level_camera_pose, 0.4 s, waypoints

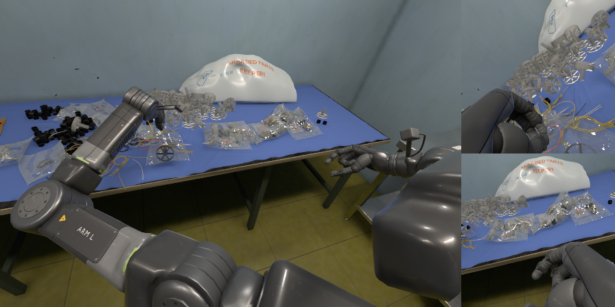R 335 401 430, -73 68 2, 9 6 99, 18, tips 14 25 125, 21 72 125, 6 45 63, -10 37 59, -22 41 51. L -223 453 645, -3 98 19, 15 20 -97, 0, tips 18 -45 122, 22 -55 121, 4 -58 125, -10 -37 59, -21 -38 54. Camera 633, 6 65 75, 100 -9 0
R584600357427568502509506599018t500500500i500500500m500500500r500500500l500500500 L444613411497598519515520403000t500500500i500500500m500500500r500500500l500500500

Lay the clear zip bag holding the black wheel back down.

R584600357427568502509506599019 L443627415498599513516513402000t503491496i499510495
